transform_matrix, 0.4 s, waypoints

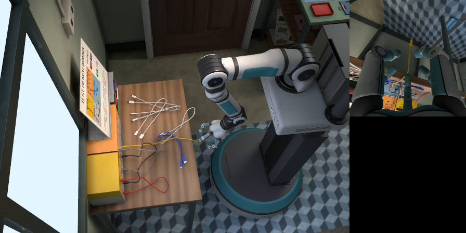R 388 19 761, 53 1 -85, 41 87 27, 59, tips 0 -38 147, 35 -11 147, 22 30 147, -22 30 147, -35 -11 146. Base. Camera 628 781 2360, -5 -49 -87, -99 11 0
matrix: -0.746 0.409 0.526 0.388 0.489 0.872 0.014 0.019 -0.453 0.267 -0.851 0.761; gripper: 0.059; thumb: 0.000 -0.038 0.147; index: 0.035 -0.011 0.147; middle: 0.022 0.030 0.147; ring: -0.022 0.030 0.147; little: -0.035 -0.011 0.146
base: 0.000 0.000 0.000

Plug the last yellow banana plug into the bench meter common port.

matrix: -0.805 0.248 0.539 0.394 0.298 0.954 0.007 0.015 -0.513 0.166 -0.842 0.683
